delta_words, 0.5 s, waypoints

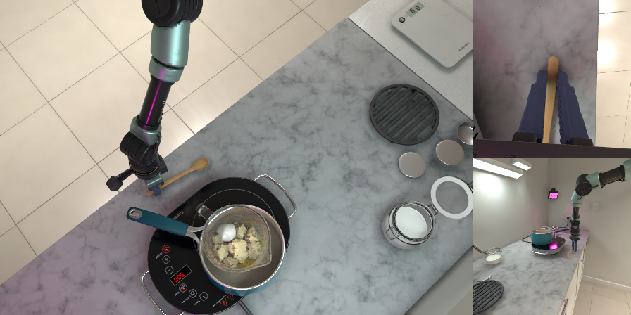R -254 1075 347, -8 100 -4, -49 0 87, 12. Camera 1089, -4 93 37, 100 4 0

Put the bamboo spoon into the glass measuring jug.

R right 0 close 10
